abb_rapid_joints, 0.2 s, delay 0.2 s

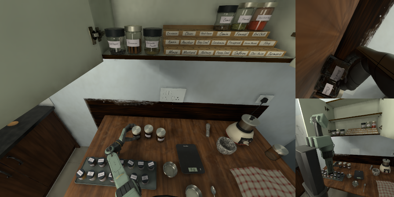R joints -58 22 51 -93 -64 27, 592 360 76, 72 -68 -17, 69 71 9, 69, tips 20 12 149, 27 100 150, 5 101 150, -16 104 145. Torso joints 671. Base. Head 24 38. Camera 109 35 904, 72 32 -62, 40 -92 0
MoveAbsJ [-58.2,21.6,51.0,-93.0,-64.2,27.2], vmax, fine, tool0;
g_MoveTo 69.3;
Set_thumb [20.2,12.1,148.9];
Set_index [27.1,99.7,150.0];
Set_middle [4.8,101.2,149.8];
Set_ring [-16.5,104.1,145.5];
Set_torso [671.0];
Set_base [0.0,0.0,0.0];
Set_head [23.8,38.0];

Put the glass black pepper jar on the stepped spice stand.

MoveAbsJ [-58.3,18.8,61.8,-89.2,-64.2,18.5], vmax, fine, tool0;
g_MoveTo 54.8;
Set_thumb [20.0,37.4,145.9];
Set_index [26.6,85.3,148.9];
Set_middle [5.0,91.8,148.6];
Set_ring [-15.4,99.1,145.5];
Set_base [0.1,0.0,0.0];
